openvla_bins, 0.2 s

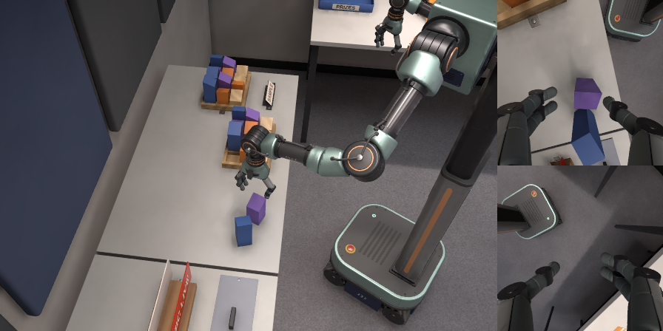R 574 -489 1968, 0 64 77, -49 -67 55, 59, tips 0 -39 145, 12 37 147, -12 38 147. L 22 79 1540, 1 64 77, 87 37 -32, 67, tips 0 43 145, 12 -42 146, -12 -42 146. Base. Camera 1365, 0 -64 -77

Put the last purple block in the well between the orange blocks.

128 128 128 128 128 128 121 128 128 128 128 128 128 128 128 128 127 139 121 128 129 129 137 128 128 128 128 128 128 128 128 128 128 128 128
